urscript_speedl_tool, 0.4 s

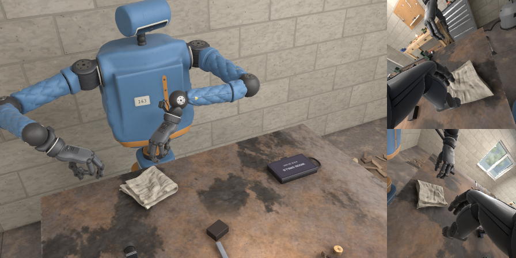R -387 705 875, 9 100 0, 99 -9 7, 42, tips 17 17 123, 26 76 124, 6 76 124, -13 40 66. L -162 747 1029, 0 100 -1, 62 1 78, 43, tips 17 -17 124, 26 -76 125, 6 -76 125, -13 -40 67. Camera 873, -3 53 85, 100 5 0

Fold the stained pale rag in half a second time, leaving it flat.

speedl(in_tool([-0.018, -0.042, -0.011, 0.00, 0.00, 0.00]), a=5) # right
rq_move(141) # right
set_thumb([0.000, 0.000, 0.000]) # right
set_index([0.000, 0.000, 0.000]) # right
set_middle([0.000, 0.000, 0.000]) # right
set_ring([0.000, 0.000, 0.000]) # right
speedl(in_tool([0.116, -0.156, 0.099, -0.15, 0.00, 0.39]), a=5) # left
rq_move(142) # left
set_thumb([0.000, 0.000, 0.000]) # left
set_index([0.000, 0.000, 0.000]) # left
set_middle([0.000, 0.000, 0.000]) # left
set_ring([0.000, 0.000, 0.000]) # left
